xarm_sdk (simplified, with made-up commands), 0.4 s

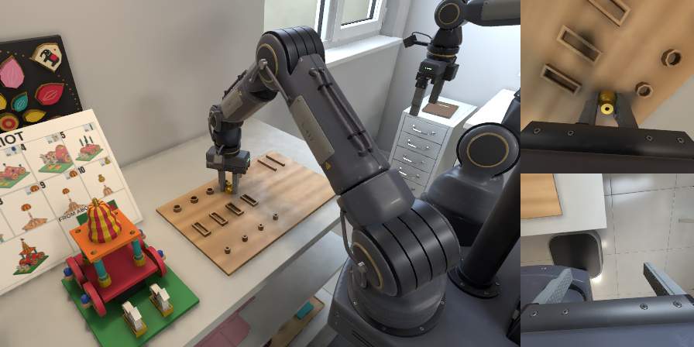R 251 -320 262, 0 0 -100, 0 -100 0, 110. L 569 95 23, 0 0 -100, 87 50 0, 25. Base. Camera -23 580 600, 57 -59 -57, -71 -71 3
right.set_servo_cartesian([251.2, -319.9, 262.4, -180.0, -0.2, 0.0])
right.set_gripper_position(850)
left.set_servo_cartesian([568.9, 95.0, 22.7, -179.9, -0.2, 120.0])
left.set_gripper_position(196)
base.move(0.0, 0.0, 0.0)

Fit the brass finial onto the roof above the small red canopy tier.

right.set_servo_cartesian([251.3, -320.1, 262.3, -180.0, -0.2, 0.0])
left.set_servo_cartesian([567.3, 104.5, 66.9, -180.1, 0.2, 120.5])
left.set_gripper_position(1)
base.move(-0.1, 0.0, 0.0)
